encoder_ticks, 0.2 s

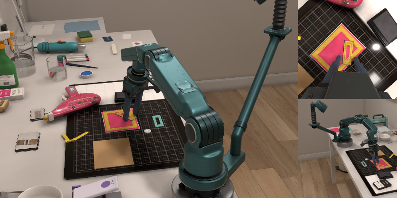R joints 27 60 51 7 56 -27, 394 -216 781, 25 -1 -97, -4 -100 0, 40. Camera -383 700 1442, 54 -71 -45, -80 -59 -3
2350,2734,2623,2125,2687,1737,40

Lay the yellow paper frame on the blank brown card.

2350,2734,2623,2125,2687,1737,20
